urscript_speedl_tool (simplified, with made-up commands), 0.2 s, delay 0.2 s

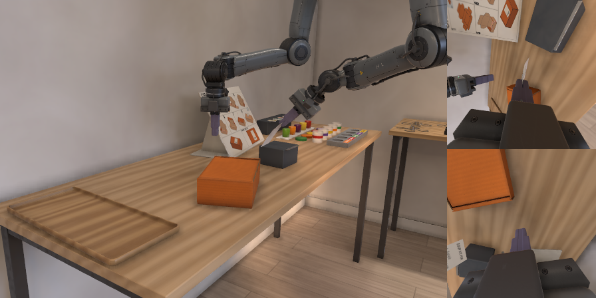R -25 253 1259, 0 100 0, -98 0 18, 0. L 213 211 1238, -62 71 35, 62 71 -34, 0. Base. Camera 402, 0 24 97, 100 -2 0

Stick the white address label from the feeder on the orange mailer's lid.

right: speedl(in_tool([0.000, 0.000, 0.000, 0.00, 0.00, 0.00]), a=5)
right: rq_move(255)
left: speedl(in_tool([-0.218, -0.065, 0.040, -0.08, -0.22, -0.24]), a=5)
left: rq_move(255)
set_base([0.000, 0.000, 0.00])
